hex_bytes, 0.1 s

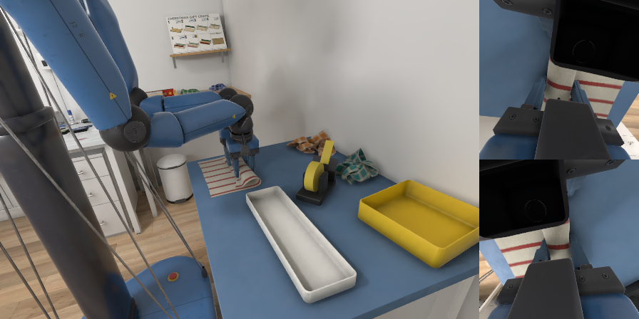R -23 380 720, -4 99 13, 96 1 27, 40. L -48 381 811, 3 99 -13, -96 0 -27, 50. Base. Camera 397, -4 42 91, 100 10 0

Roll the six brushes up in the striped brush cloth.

80080080080080080076E800800800800800800774800800800
